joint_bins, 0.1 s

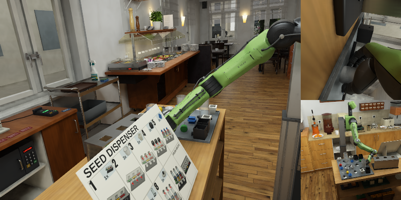R joints -5 51 61 -106 51, 133 -652 26, -88 6 -47, -7 -100 -1, 42, tips 15 16 125, 24 72 126, 6 74 125, -10 40 66. Torso joints 808. Base. Camera 1046 -175 519, -81 -50 -30, -50 86 -8

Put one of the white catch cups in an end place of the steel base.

128 128 128 128 128 67 128 132 128 127 127 127 128 126 128 128 128 126 128 128 128 128
